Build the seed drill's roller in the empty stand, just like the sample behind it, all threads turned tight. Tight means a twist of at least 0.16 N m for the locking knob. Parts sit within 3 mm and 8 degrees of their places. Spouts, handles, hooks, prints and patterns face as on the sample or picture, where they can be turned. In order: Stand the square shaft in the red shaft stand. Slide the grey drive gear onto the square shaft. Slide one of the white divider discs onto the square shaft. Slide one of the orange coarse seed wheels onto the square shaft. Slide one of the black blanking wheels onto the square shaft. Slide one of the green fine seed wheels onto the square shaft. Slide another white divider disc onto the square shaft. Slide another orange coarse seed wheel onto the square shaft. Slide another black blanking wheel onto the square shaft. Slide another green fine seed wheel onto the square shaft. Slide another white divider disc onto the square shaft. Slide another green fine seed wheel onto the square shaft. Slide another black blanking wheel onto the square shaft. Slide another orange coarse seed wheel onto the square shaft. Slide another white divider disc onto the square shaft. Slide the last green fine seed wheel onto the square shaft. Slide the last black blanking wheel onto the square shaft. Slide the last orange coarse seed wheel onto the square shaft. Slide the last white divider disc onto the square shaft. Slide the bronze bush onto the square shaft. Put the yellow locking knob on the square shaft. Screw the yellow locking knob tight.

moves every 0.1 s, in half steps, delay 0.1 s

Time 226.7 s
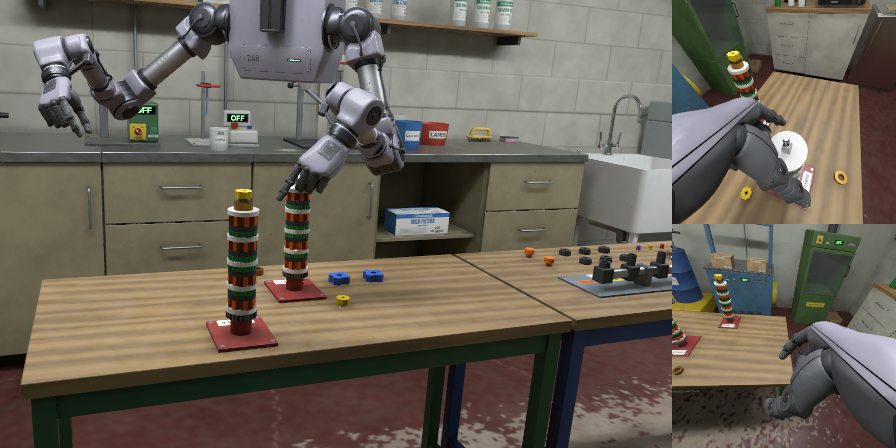C514 R349542622545589504499505400040t515509624i524584626m505543574r489540566l473538559e342529719 L481564585468587537550482585069t515510624i526395625m505456573r489460565l473462558e532552658

hold
Lt500494501i500503501
L500498500t500489501i500507501
L502494497t500489501i499510501
L509488494t500491500i499510500
L521476487i499509500
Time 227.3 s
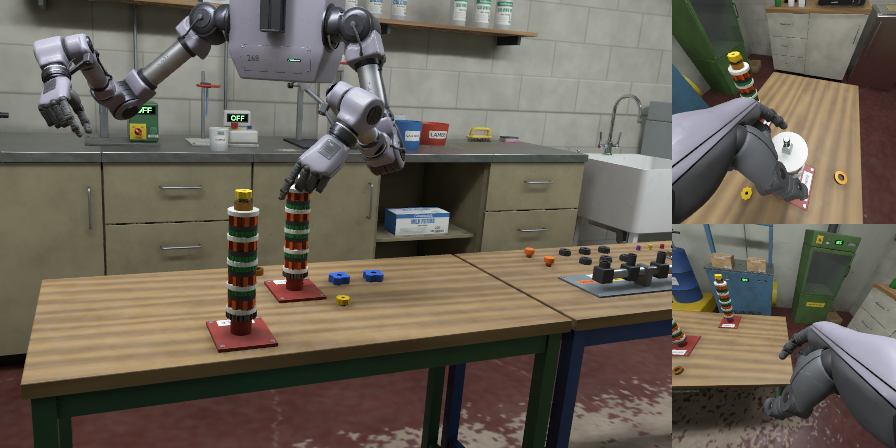C514 R349542622545589504499505400040t515509624i524584626m505543574r489540566l473538559e342529719 L481563585468587537550482585054t516500625i525406626m505456574r489460566l473463560e533551657

L536462479t500495500i500504500
L548448468495504504500t500496500i500504500
L557434459486512507500i500501500
L556432456483516508500t500494500i500505500m500500498r500500499l500500498
L548440460486514507500t499499500i500501500m500500499r500499500l500500499
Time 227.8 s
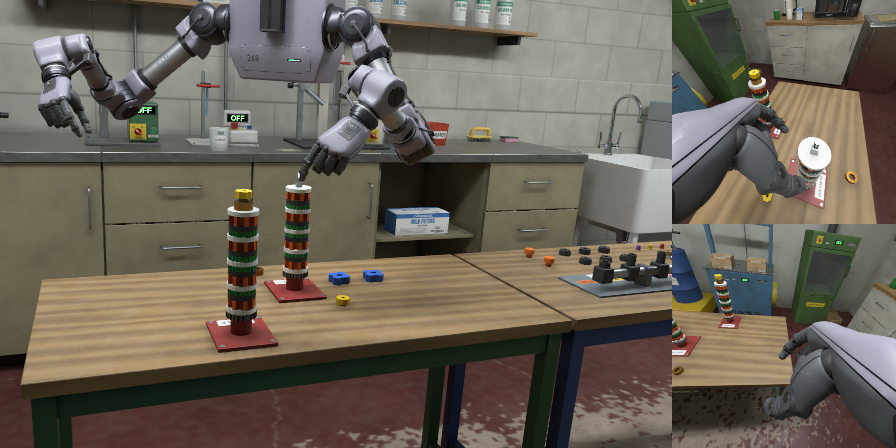C514 R349542622546589504499505400040t515509624i524584626m505543574r489540566l473538559e342529719 L493549577467589533556490582044t516493624i524412626m505456574r489460566l473463560e554538648

L536452469491508506500t500498500i500502500r500500499
L523470480t500502500m500500501r500500501l500500501
L512484489
L505494496
hold
